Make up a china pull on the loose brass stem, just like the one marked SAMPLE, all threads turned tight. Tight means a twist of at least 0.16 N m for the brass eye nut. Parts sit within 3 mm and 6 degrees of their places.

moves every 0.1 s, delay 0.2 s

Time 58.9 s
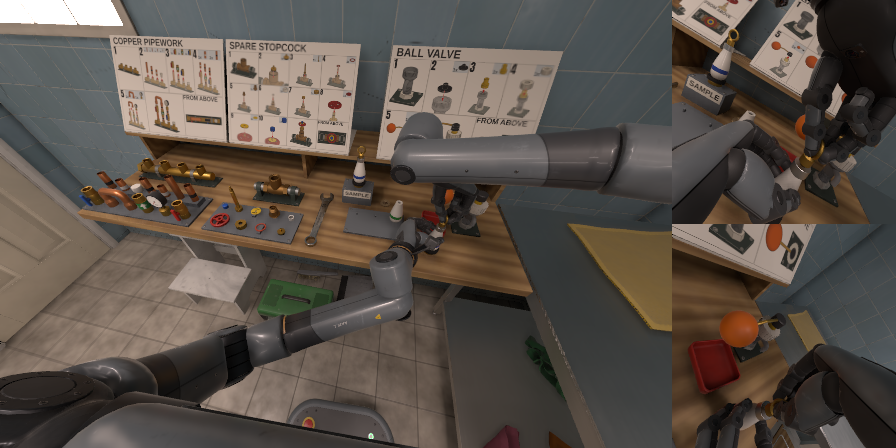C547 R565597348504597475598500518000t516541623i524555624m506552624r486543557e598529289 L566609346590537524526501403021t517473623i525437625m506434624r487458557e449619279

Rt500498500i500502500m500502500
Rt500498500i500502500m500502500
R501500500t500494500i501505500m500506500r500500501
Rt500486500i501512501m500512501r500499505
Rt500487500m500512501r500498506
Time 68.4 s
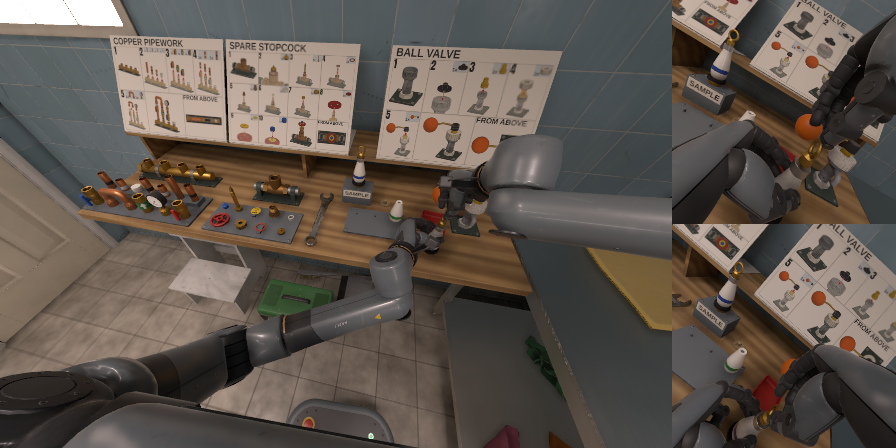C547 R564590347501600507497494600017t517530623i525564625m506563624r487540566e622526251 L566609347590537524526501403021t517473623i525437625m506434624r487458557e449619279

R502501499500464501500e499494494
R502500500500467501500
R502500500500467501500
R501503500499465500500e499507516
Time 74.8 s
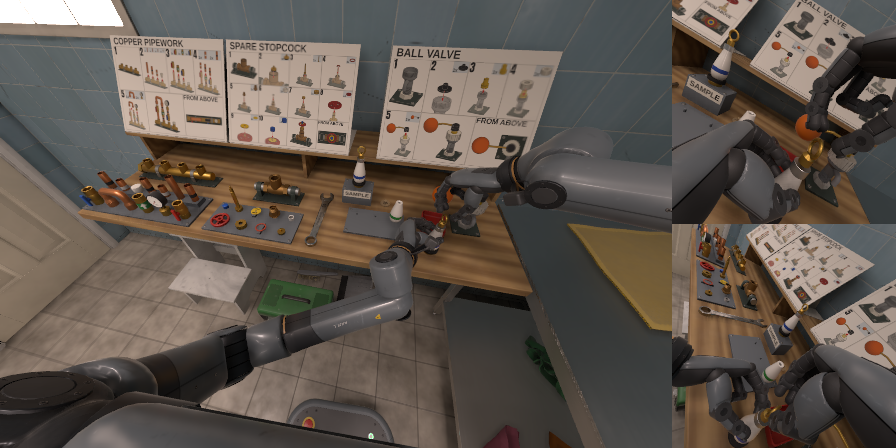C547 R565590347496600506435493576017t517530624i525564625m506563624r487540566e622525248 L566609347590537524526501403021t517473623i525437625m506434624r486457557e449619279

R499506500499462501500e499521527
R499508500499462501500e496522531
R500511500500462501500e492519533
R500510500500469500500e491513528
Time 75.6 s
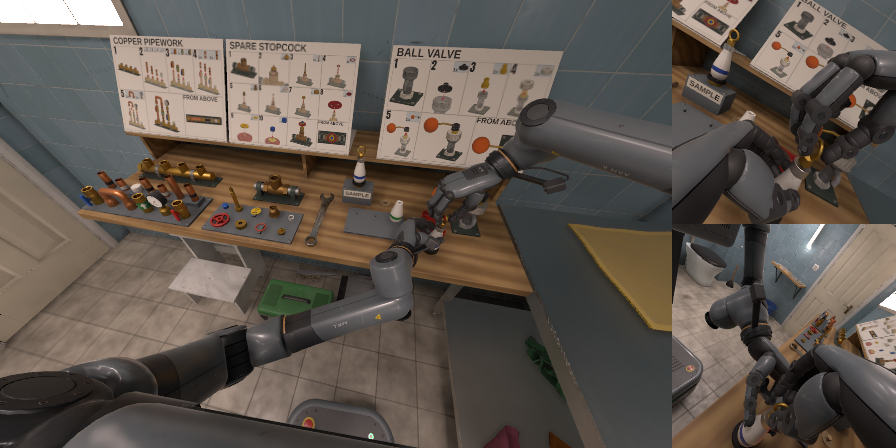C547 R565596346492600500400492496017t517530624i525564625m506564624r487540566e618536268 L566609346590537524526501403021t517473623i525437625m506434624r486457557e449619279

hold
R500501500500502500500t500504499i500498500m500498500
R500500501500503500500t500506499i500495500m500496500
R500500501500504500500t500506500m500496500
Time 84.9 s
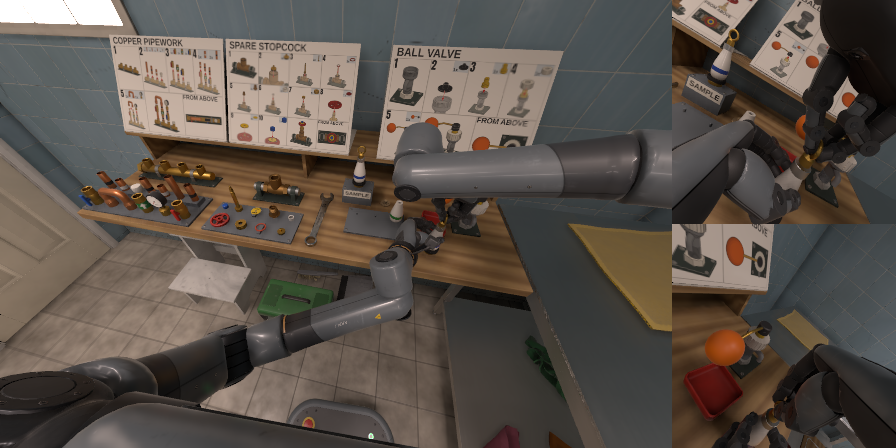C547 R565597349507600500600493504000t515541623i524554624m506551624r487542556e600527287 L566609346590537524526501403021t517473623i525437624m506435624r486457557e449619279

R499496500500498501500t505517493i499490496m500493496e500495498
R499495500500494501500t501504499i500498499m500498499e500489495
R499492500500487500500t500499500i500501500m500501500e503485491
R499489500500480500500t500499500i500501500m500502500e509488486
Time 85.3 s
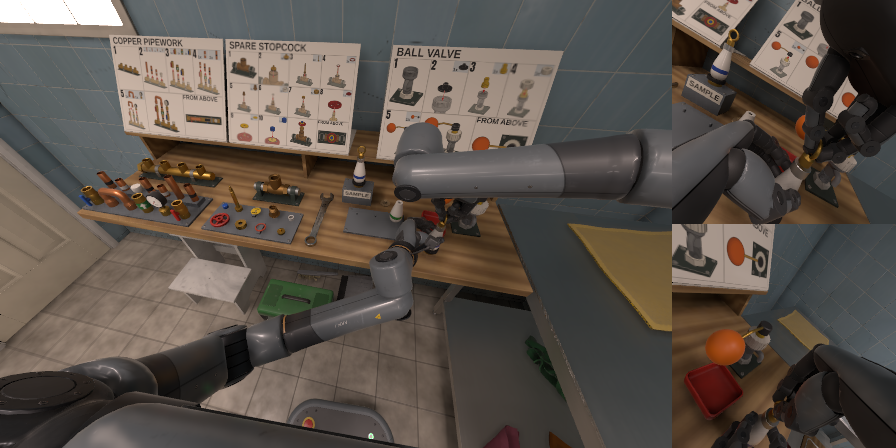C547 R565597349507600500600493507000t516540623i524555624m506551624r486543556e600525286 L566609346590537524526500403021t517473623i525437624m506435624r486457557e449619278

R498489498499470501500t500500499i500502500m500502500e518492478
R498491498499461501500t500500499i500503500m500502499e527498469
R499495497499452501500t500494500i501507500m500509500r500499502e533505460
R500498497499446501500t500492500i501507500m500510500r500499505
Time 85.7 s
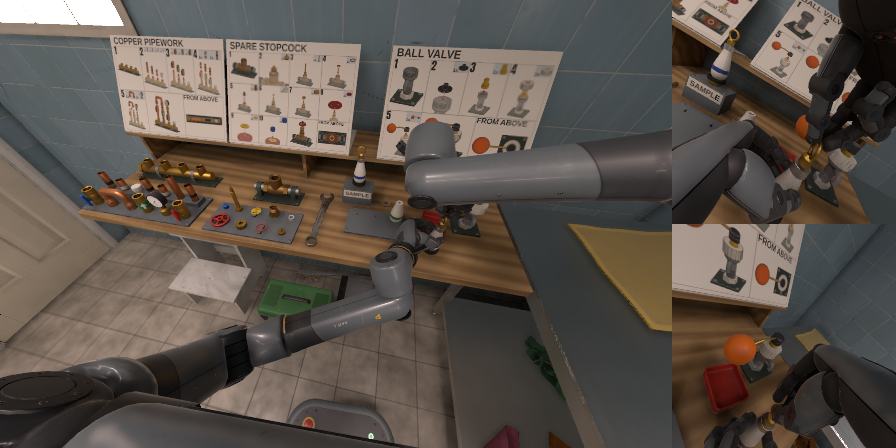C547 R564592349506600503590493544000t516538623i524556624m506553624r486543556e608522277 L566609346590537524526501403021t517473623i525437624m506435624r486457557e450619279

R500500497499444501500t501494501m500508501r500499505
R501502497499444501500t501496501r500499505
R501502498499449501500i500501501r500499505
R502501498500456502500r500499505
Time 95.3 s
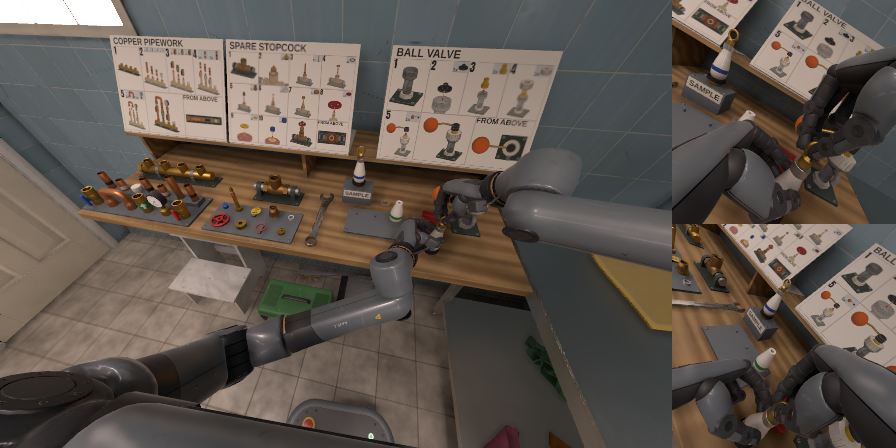C547 R564597348499600507486493599000t515540622i524553624m506552624r487540562e624533250 L566609346590537524526500403021t517473624i525437625m506435624r486457557e449619279

R500500503500551499500
R500500503500552498500r500501498
R501499503500551498500e474504550
R501499502500551499500
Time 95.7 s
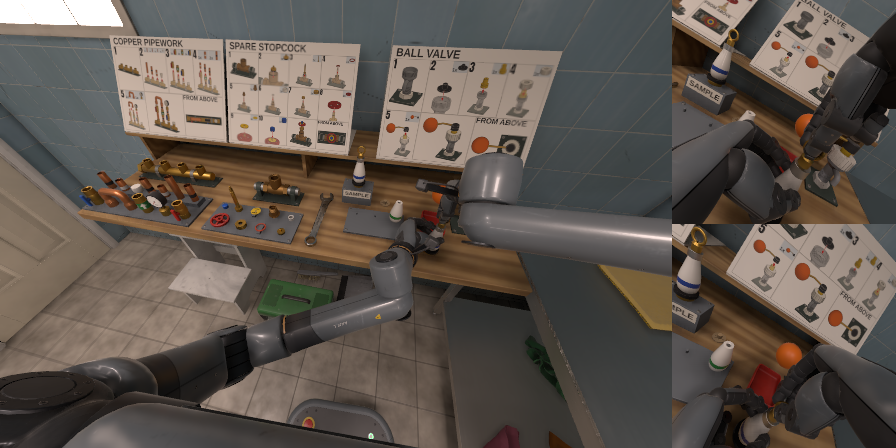C547 R565597349503600506557493582000t515540622i524553624m506552624r487540559e619537267 L566609346590537524526501403021t517473624i525437625m506435624r486457557e449619279

R501498501500547499500t507524489r500501499e468495540
R501498501499540499500e469484531
R501497501499531499500e475482521
R501497501500522499500m500488493r500501499e480484514
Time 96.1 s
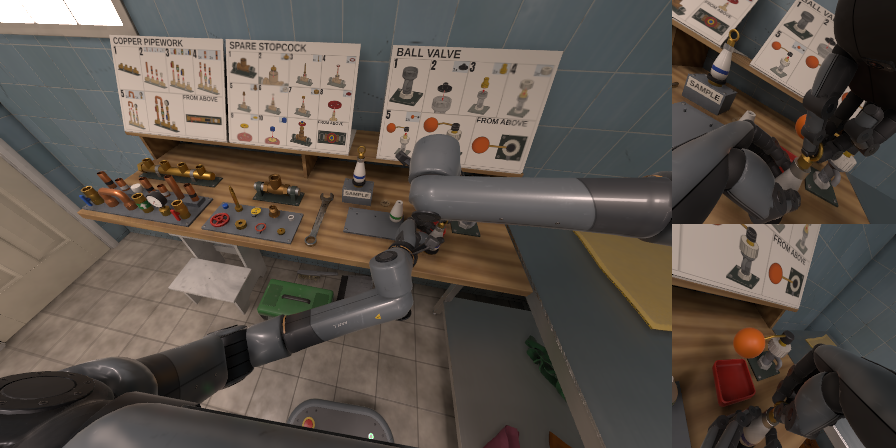C547 R565597349506600503596494526000t515540622i524553624m506551624r487542557e607535283 L566609346590537524526500403021t517473624i525437625m506435624r486457557e449619279

R500497501500513499500
hold
hold
R500497500500501500500
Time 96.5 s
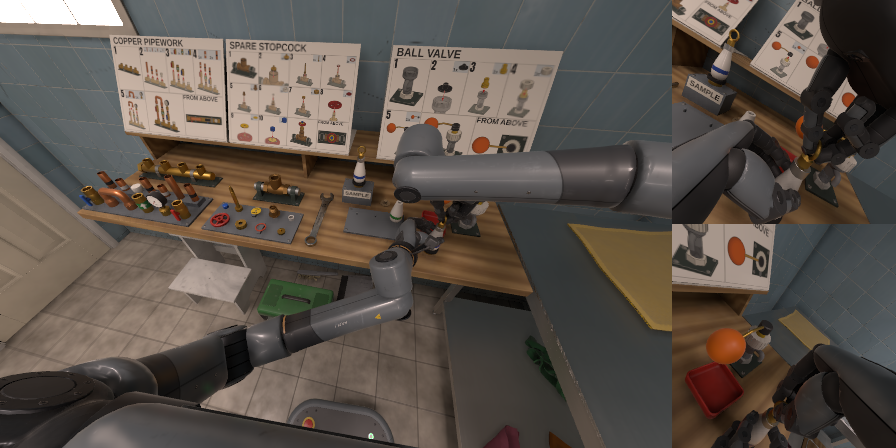C547 R565597349507600501600493504000t515540622i524553624m506551624r486543557e601531287 L566609346590537524526500403021t517473624i525437625m506435624r486457557e449619279

hold
Rt507522490i499487494m500489494
R500497501500498501500t503511496i499494497m500495497e500494498
R500496500500495501500t499500500i500501500m500501500e500489496
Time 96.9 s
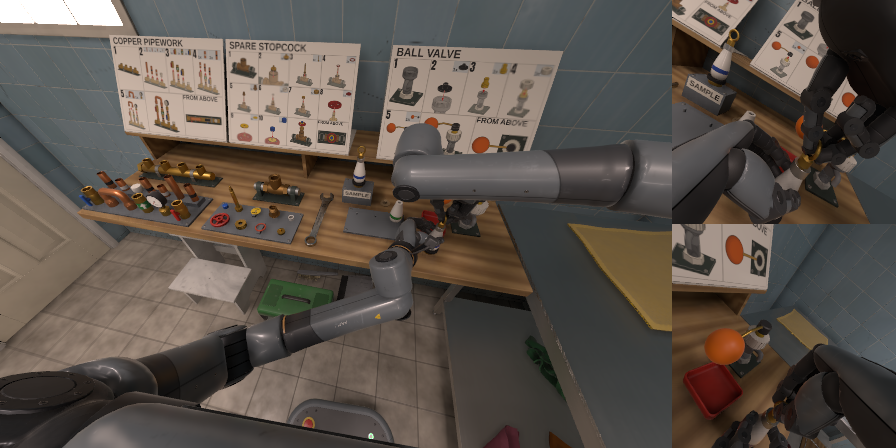C547 R565597349507600500600493504000t515540622i524553624m506551624r486543557e601531287 L566609346590537524526500403021t517473624i525437625m506435624r486457557e449619279

R499493500500490500500t500499500e502486493
R499491500500483500500t500499500i500501500m500502500e507489489
R499492499499474500500t500499500i500502500m500502500e515491481
R499491498499465501500t500498499i500503500m500502499e522493473
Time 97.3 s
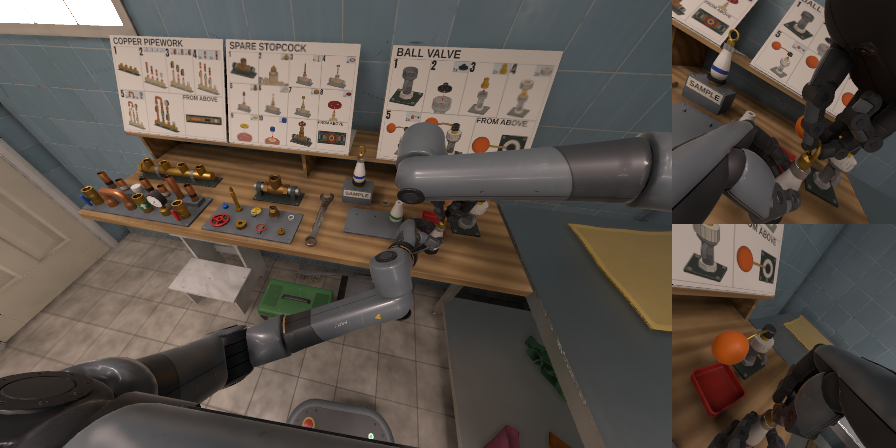C547 R565595349507600502598493520001t515536623i524554624m506553625r486543557e603527284 L566609346590537524526500403021t517473624i525437625m506435624r486457557e450619279

R499492498499456501500t501493500i501507501m500510500r500499504e531501463
R499496497499448501500i501507500r500498506e535506453
R500499497499445501500t501496501i501506501r500498507e532506447
R500500497499443501500i500503500r500499505
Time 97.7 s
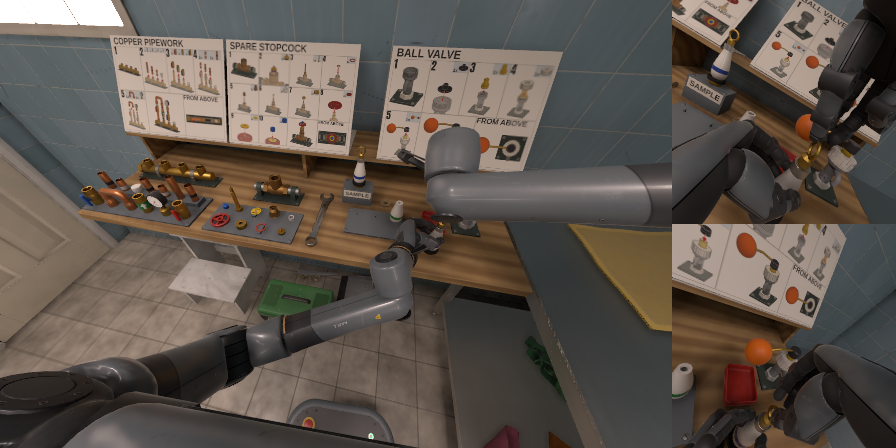C547 R564591348505600505566493575014t516531623i525561624m506561624r487541560e615526269 L566609347590537524526501403021t517473624i525437625m506435624r486457557e449619279

R501501497499447502500r500500504
R502502498500453502500
R502502499500457502500r500500502
R502501500499461501500
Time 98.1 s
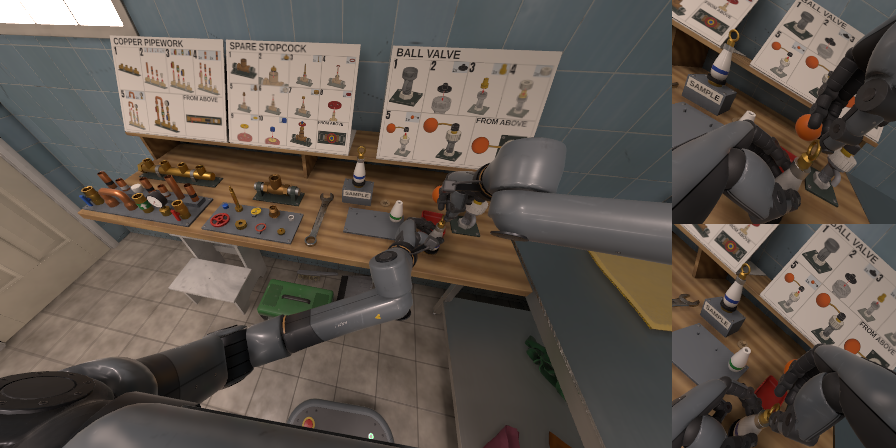C547 R564591347500600507492493599017t516530624i525564624m506564624r487541566e623528250 L566609347590537524526501403021t517473624i525437625m506435624r486457557e449619279

R502500500499465501500
R502500500500467501500
R502502500500467501500
R501504500499465500500
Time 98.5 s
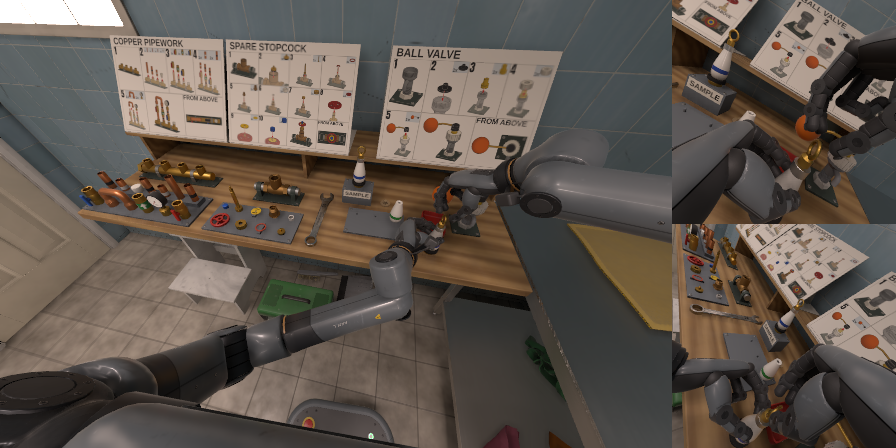C547 R565591346496600506441493581017t516530624i525564624m506564624r487540567e623527247 L566609346590537524526501403021t517473624i525437625m506435624r486457557e449619279

R499505500499463500500e499517524
R499506500500462501500e499525527
R501510500500461501500
R500510500500464501500
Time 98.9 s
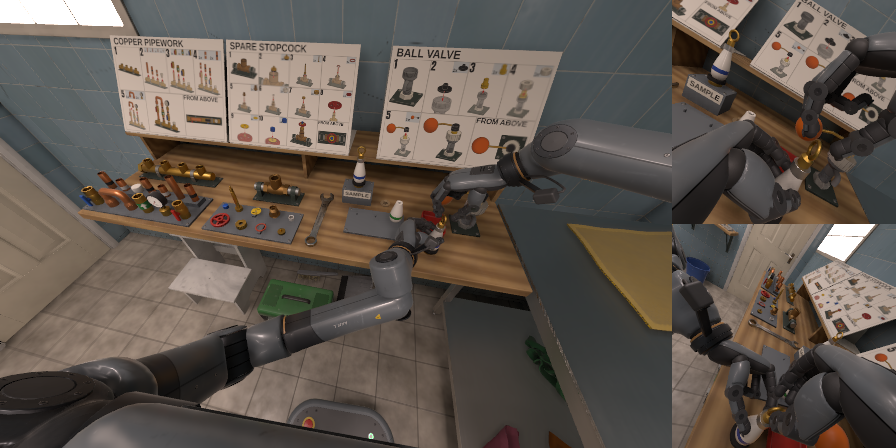C547 R565593346494600503408493538017t516530624i525564624m506564624r487540567e623533257 L566609346590537524526501403021t517473624i525437625m506435624r486457557e449619279

R499509500499473500500
R500507500499483499500
R501503500500492500500 Lt503472490i499516494m500513495
hold
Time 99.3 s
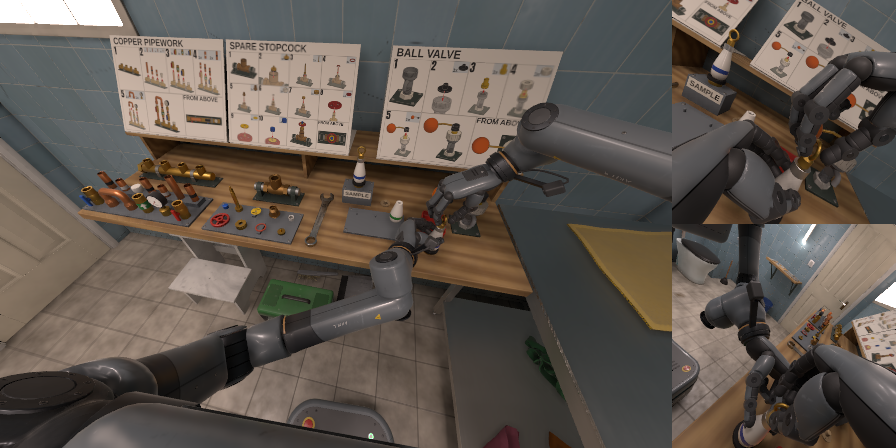C547 R565597346493600500400493498017t516530624i525564624m506564624r487540567e619539267 L566609346590537524526501403021t517473624i525437625m506435624r486457557e449619278

hold
hold
R500501501500502499500t501505500i500497500m500496500
R500501501500503500500i500496500
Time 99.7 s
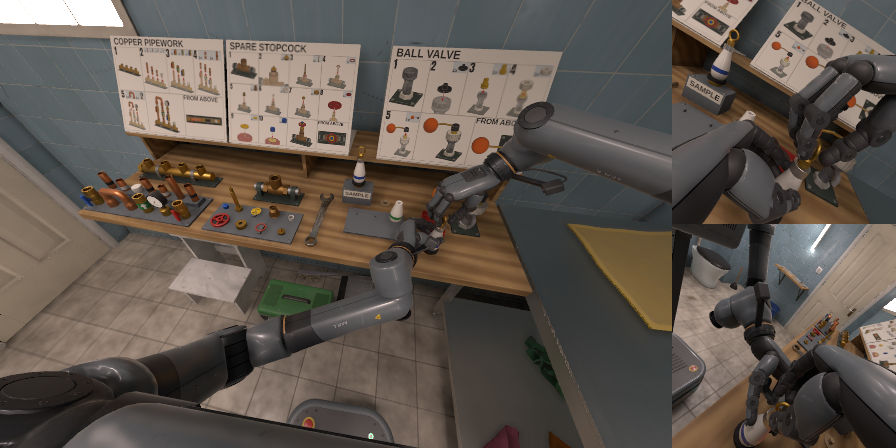C547 R565597346492600500400492496017t516530624i525564624m506564624r487540567e619539268 L566609346590537524526501403021t517473624i525437625m506435624r486457557e449619279

R500500500500504500500t500505500m500496500
R500500500500506500500t500504500i500496500m500496500
R500500501500510500500t500504500i500496500m500496500
R500501501500514500500t500504500i500496500m500495500
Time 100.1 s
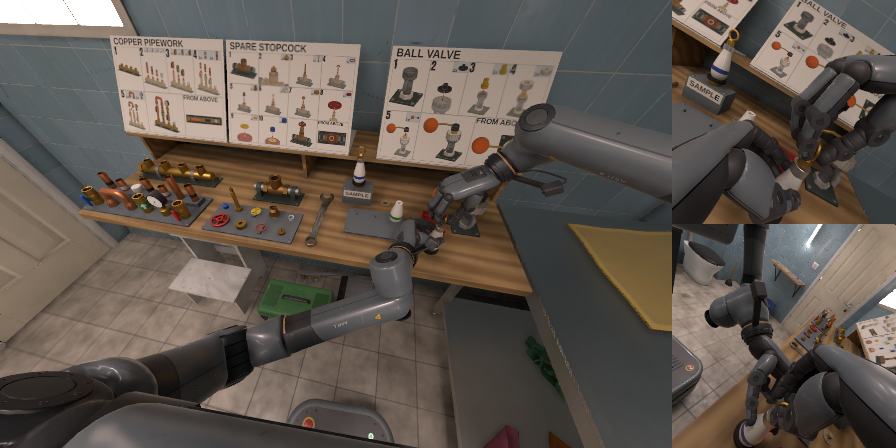C547 R565597346493600501400493502007t517535624i525560624m506559624r487540567e620539266 L566609346590537524526501403021t517473624i525437625m506435624r486457557e449619279

R499501501500521500500t500499500i500496500m500495500
R499501501500528500500t500499500i500496500m500495500e506487478
R499501501500534500500i500495500m500501500
R500502501500537499500t502514496i500496498m500496497r500500499
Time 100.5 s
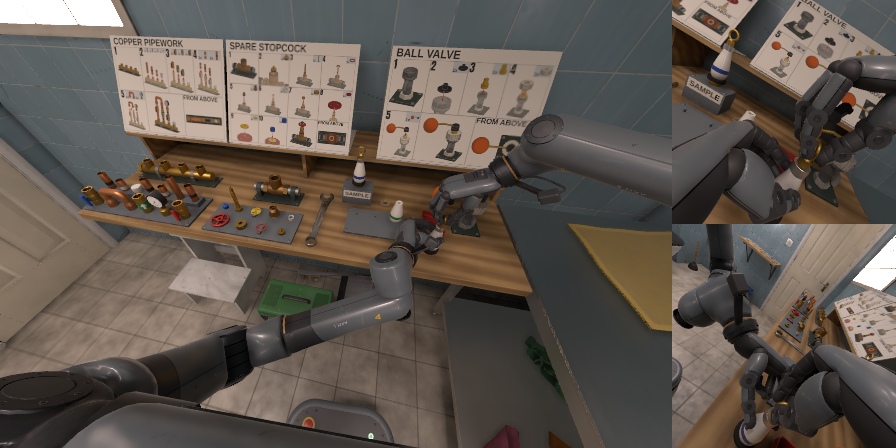C547 R565597347494600503406493533003t516535624i524555625m506554625r487540567e622535259 L566609346590537524526501403021t517473624i525437625m506434624r486457557e449619279

R501502502500537499500t503525491i499492496m500490495r500500497
R501501502500535500500t504531486i499488494m500485492
R500501502501534500500t504527487i499486493r500500497
R500502502501534500500t506525488i499484492m500486492r500500497
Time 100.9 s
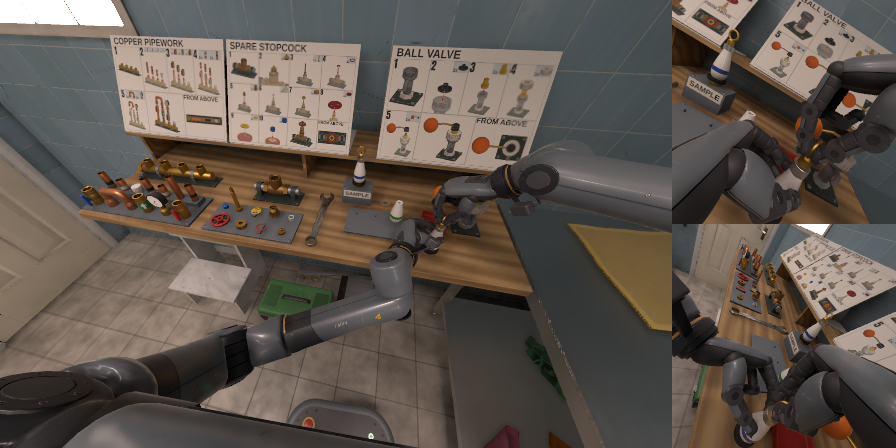C547 R565597347496600505437494577000t515542622i524555625m506554624r487540564e624532250 L566609347590537524526501403021t517473624i525437625m506434624r486457557e449619279

R500502502500537500500t506524489r500500497
R500501503500539500500t507524489i499485493r500500497e500511511
R500501503500543499500r500500497
R500501503500548499500
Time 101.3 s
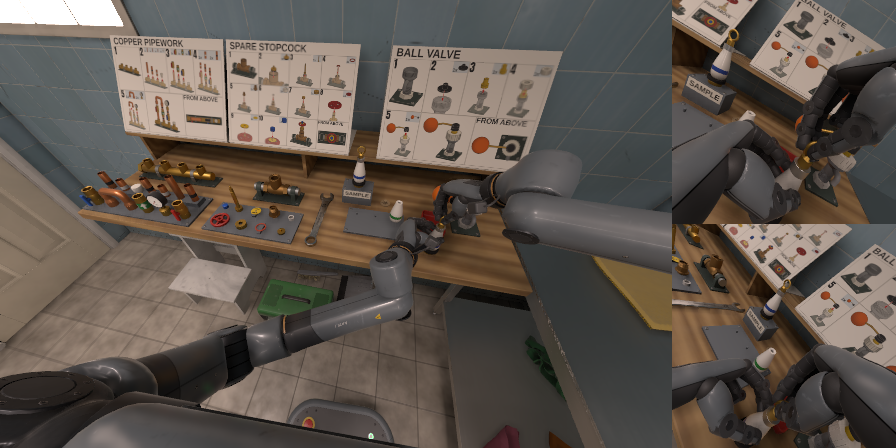C547 R564597348499600507486493599000t514542622i524554624m506554624r487541561e625534250 L566609347590537524526501403021t517473624i525437625m506435624r486457557e449619279

R500500504500551499500r500501498
R501500504500552499500e479507550
R501500503500552499500e472501551
R501499502500551499500t508525489r500501498
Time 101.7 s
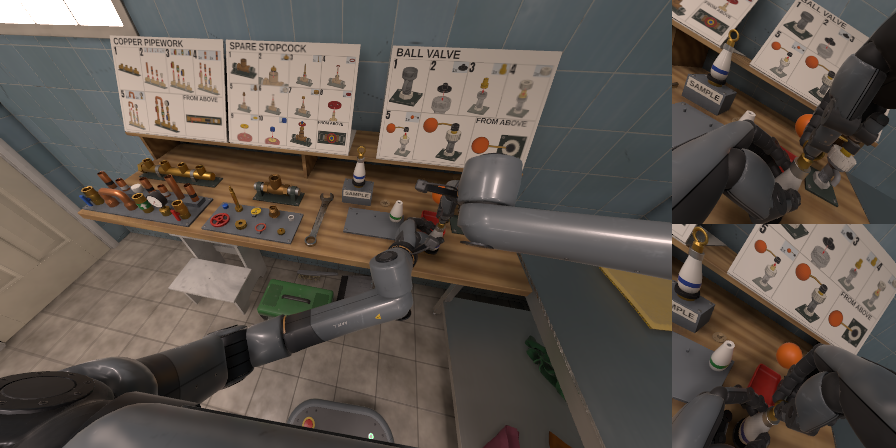C547 R564597349503600506557493582000t515542622i524554624m506553624r487541558e619539267 L566609347590537524526501403021t517473624i525437625m506434624r486457557e449619279

R501499501500547499500e470496539
R501498501499541499500e471485530
R502498501499531499500e475481521
R501497501500522499500e482482512
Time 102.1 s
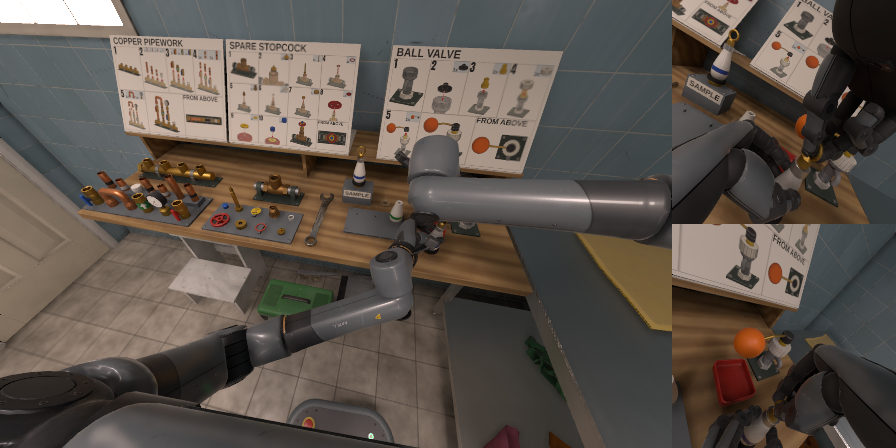C547 R565597349506600503597494525000t515542623i524554624m506553624r486542556e607536284 L566609346590537524526501403021t517473624i525437625m506435624r486457557e449619279

R501497501500513500500
hold
Rt508525488i499483492m500489494r500501500
hold
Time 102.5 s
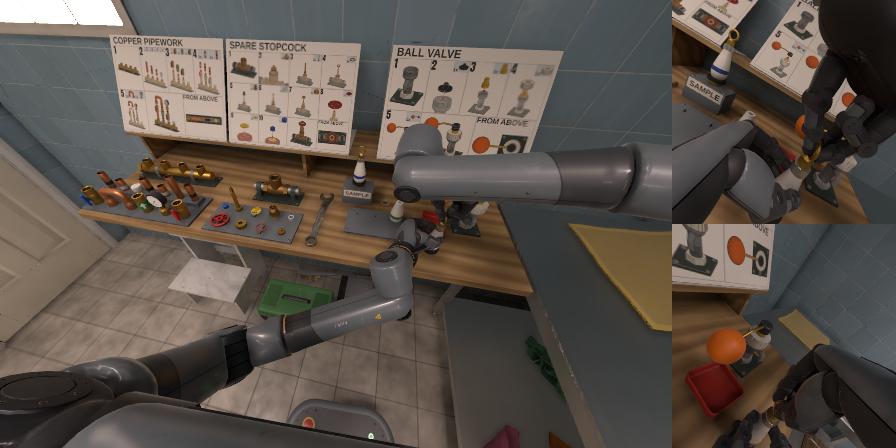C547 R565597349507600501600493504000t515542623i524555624m506552623r486542556e602532287 L566609346590537524526501403021t517473624i525437625m506434624r486457557e449619279

Rt507524489i499484493
R500497500500498500500t503512496i499492497m500495497e499495499
R500497500500496500500t499500500i500500499m500501500r500499500e500491497
R499496500500490500500t500499500i500501500e502487494
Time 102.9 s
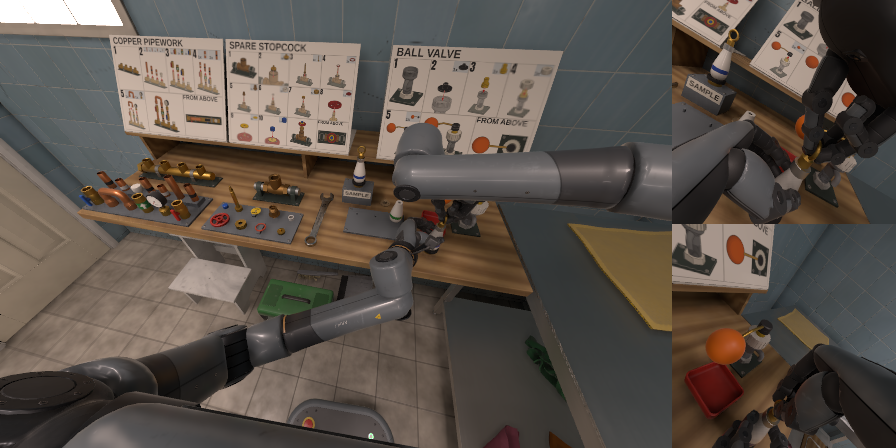C547 R565597349507600501600493505000t515541623i524555625m506552624r486543556e602531287 L566609346590537524526501403021t517473624i525437625m506434624r486457557e449619279

R499495499500483500500t500499500i500501500m500502500e506488490
R498496498499474500500t501499499i500502500m500502500e514493483
R498497499499465501500t500499499i500503500m500503500e521496475
R499498498499456501500t501492499i501509500m500511500r500499504
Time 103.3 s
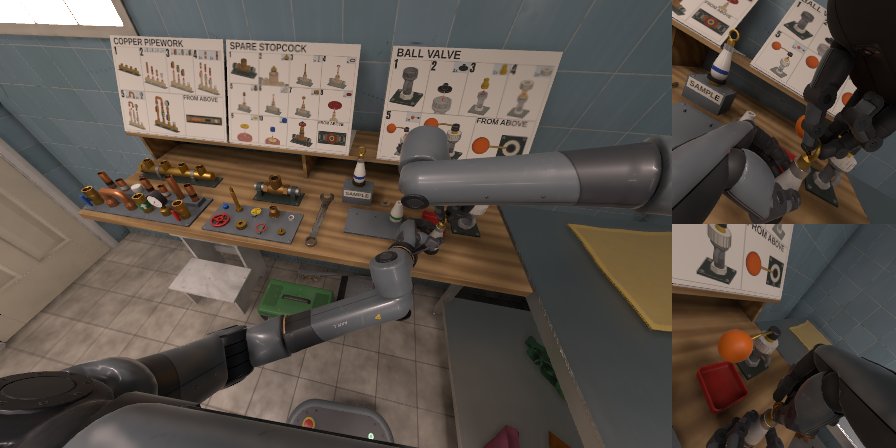C547 R565596349507600502595493531002t515537624i524558625m506554624r486542556e605527283 L566609346590537524526501403021t517473624i525437625m506435624r486457557e450619279

R500499497499448501500t501486500i501511500m500514500r500498506
R500501497499444501500t501487500i501508500r500499508
R501502497499443501500t501494501m500505501
R501502497500447501500r500500504
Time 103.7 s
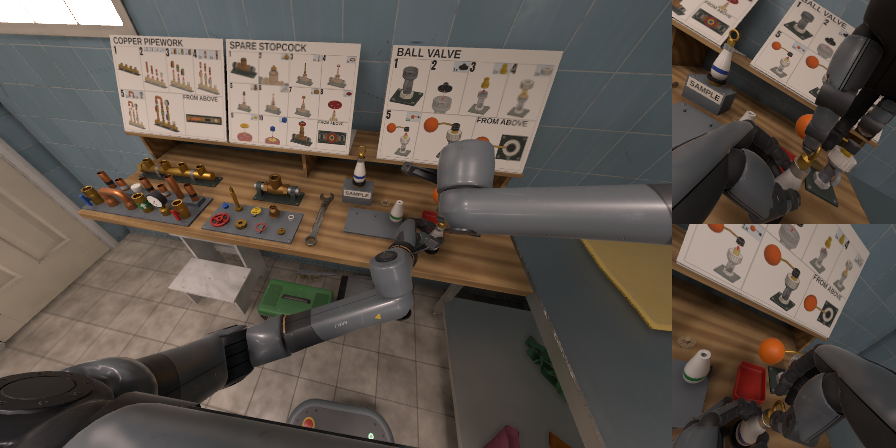C547 R564594348504600506548493587026t516526623i525568625m506567624r487540562e618528264 L566609347590537524526501403021t517473624i525437625m506434624r486457557e449619279

R501501498500454502500
R502502498499458502500t500501500
R502501499499462501500r500500501
R502500500500466501500
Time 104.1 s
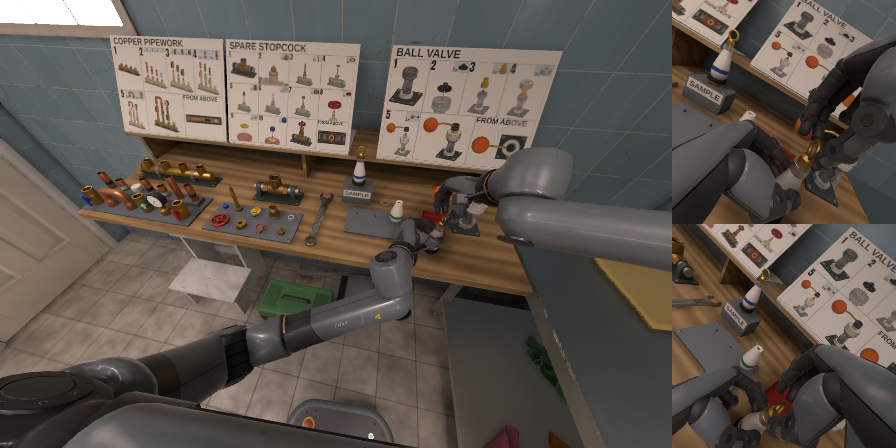C547 R564594347499600506477494597028t517524624i525569625m506568625r487540566e624529249 L566609347590537524526501403021t517473624i525437625m506434624r486457557e449619279

R502500500500468501500e497493503
R502501500500468501500
R501501500499466500500e499506515
R500502500499464500500e500518522
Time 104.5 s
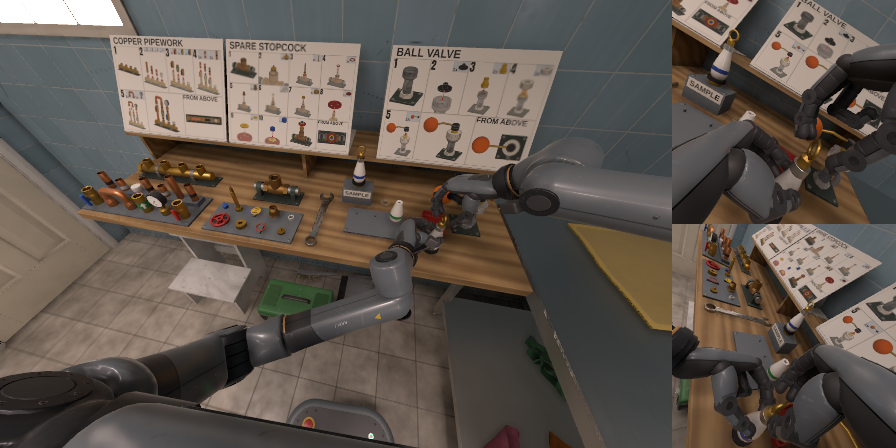C547 R565594347496600506433493574027t517525624i525569625m506568625r487540567e623527249 L566609347590537524526501403021t517473624i525437625m506434624r486457557e449619279

R499503500499464501500e499523525
R499504500500463501500
R500505500500463501500
R500504500499470500500
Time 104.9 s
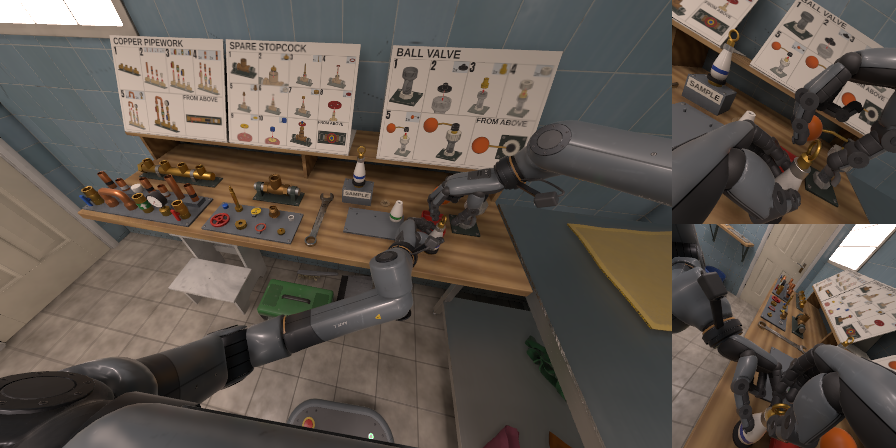C547 R565595346493600503405493529027t517525624i525569625m506568625r487540567e622535259 L566609346590537524526501403021t517473624i525437625m506434624r486457557e449619279

R500503500499480500500
R500502500500489500500
hold
hold
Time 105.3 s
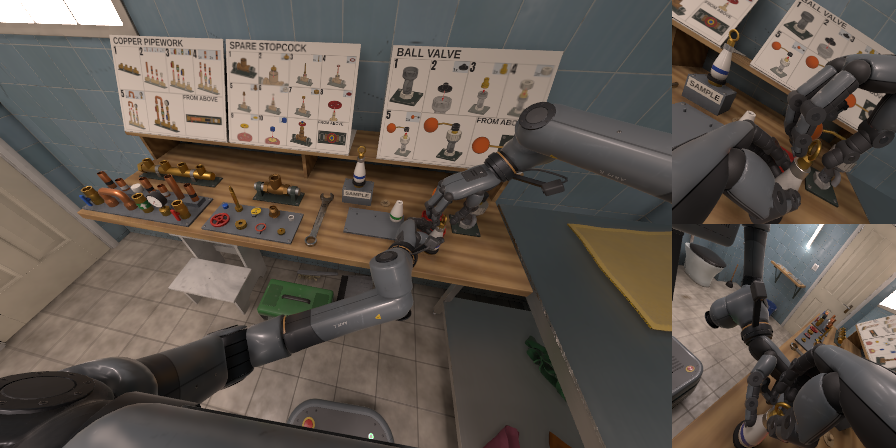C547 R565597346492600500400492496027t517525624i525569625m506568625r487540567e619539268 L566609346590537524526501403021t517473624i525437625m506435624r486457557e449619279

hold
R500501501500510500500t500503500i500497500m500497500
R499501500500519500500t500505500i500495500m500495500
R499500499500517500500t500505500m500494500
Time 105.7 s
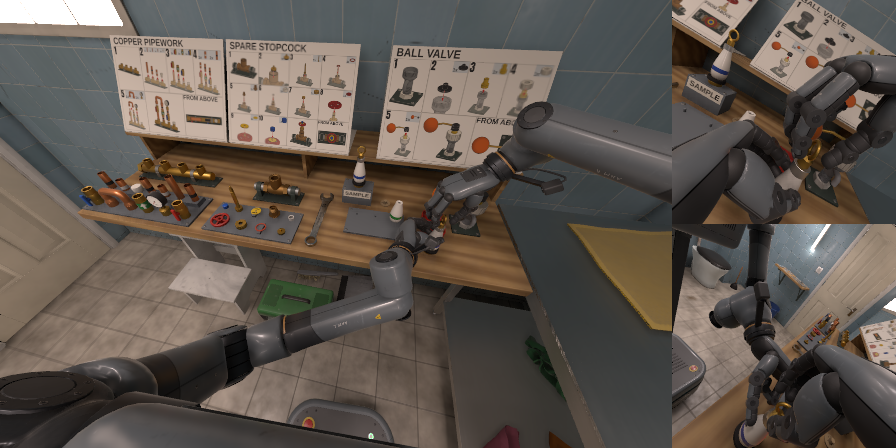C547 R565597346493600501400493502026t517525624i525568625m506568625r487540567e620539266 L566609346590537524526501403021t517473624i525437625m506435624r486457557e449619279

R500500500500511500500t500505500i500495500m500494500
R500500501500506500500t500504500i500495500m500494500
Rt500504500i500495500m500494500
Rt500504500i500495500m500494500
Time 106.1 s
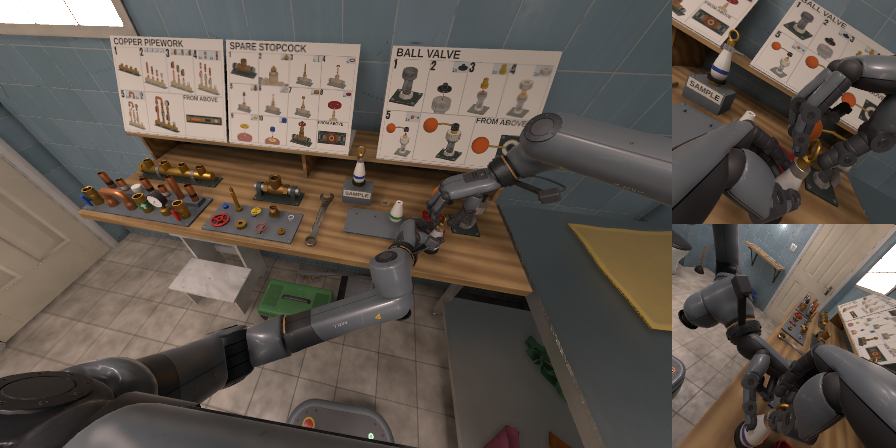C547 R565597346493600502402493520013t517531624i525562625m506560625r487540567e622537262 L566609347590537524526501403021t517473624i525437625m506435624r486457557e449619279

Rt500505500i500495500m500494500
Rt500505500i499495500m500494500
R500501501500501500500t500500499i499494500
R499501501500505500500t500506498i500497499m500497498
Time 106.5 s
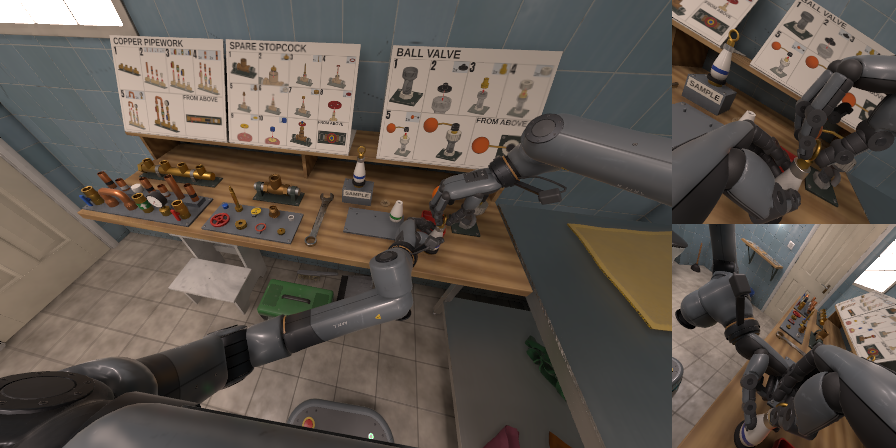C547 R565597346493600502402493521003t517535624i524556625m506554625r487540567e622537262 L566609346590537524526501403021t517473624i525437625m506434624r486457557e449619279

R499501501500510500500t502517494i500493497m500492495r500500498
R500501501500519500500t503528488i499490494m500488492r500500497e503491487
R500501501500527499500t504529487i499488494m500487492
R500501501500531499500i499487494r500500497
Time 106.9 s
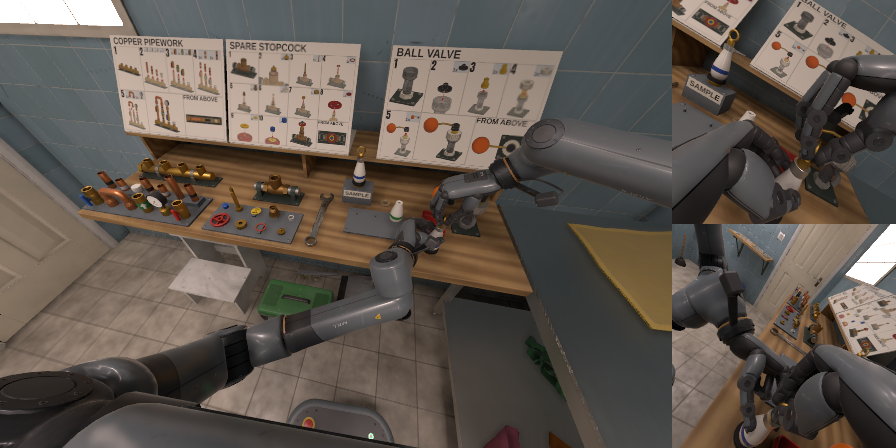C547 R564597346493600503407493536000t517538623i524553624m506552624r487541565e622535258 L566609346590537524526501403021t517473624i525437625m506434624r486457557e449619279

R501502502500533500500m500487493r500500497e502489482
R501502502500533500500
R501502502500533499500r500500497
R500502502500533499500
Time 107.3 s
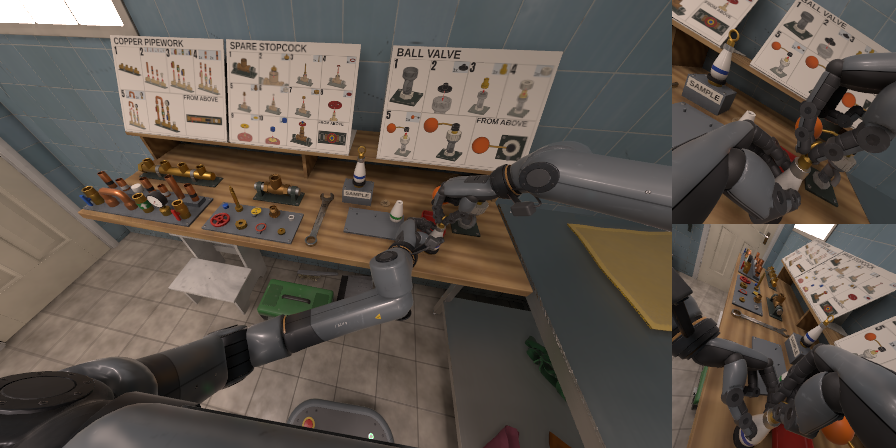C547 R564597347495600506434492575000t516539623i524553624m506552624r487541561e624531250 L566609347590537524526501403021t517473624i525437625m506434624r486457557e450619279

R500502502500533500500
R501502502500534500500r500501498
R501502503500533499500
R500502503500526499500
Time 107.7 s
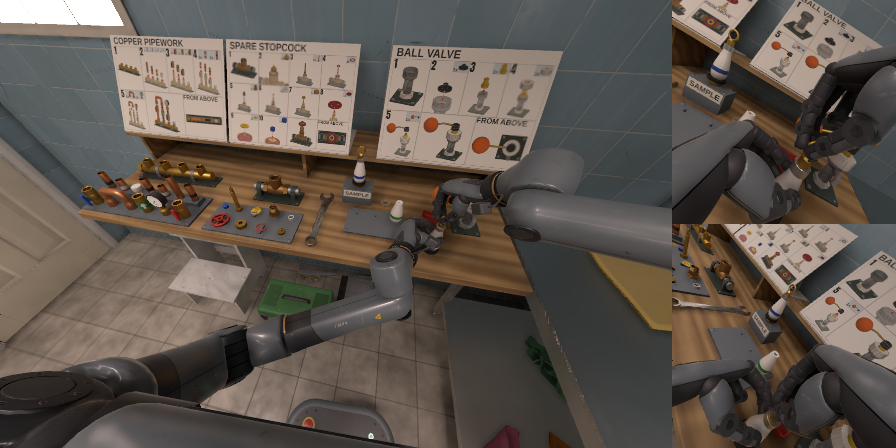C547 R564596348498600507478492597000t516539623i524553624m506552624r487541559e624532250 L566609346590537524526501403021t517473624i525437625m506435624r486457557e449619279

R501501502500518500500t505526488i499486494m500487493r500501498
R501501501500509500500
hold
hold
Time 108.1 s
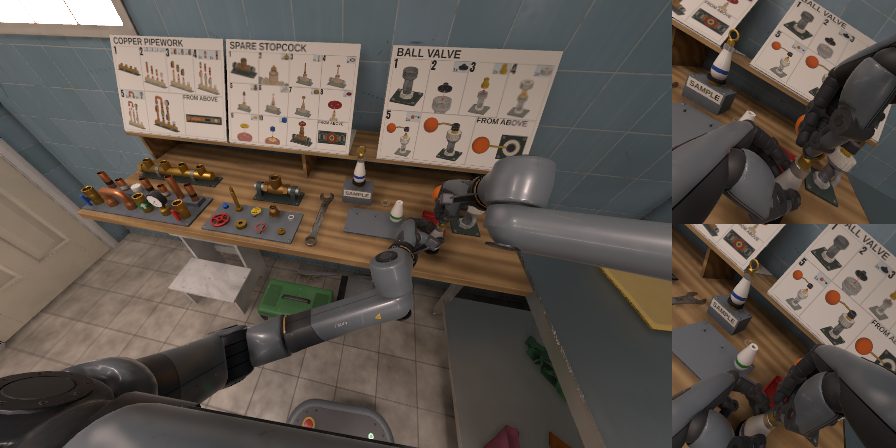C547 R564597348500600508507492599000t516540623i524552624m506550624r486542557e624534254 L566609346590537524526501403021t517473624i525437625m506435624r486457557e450619279

R501501501499509500500
R501501502499519500500
R501501502499529499500
R501501502500535499500
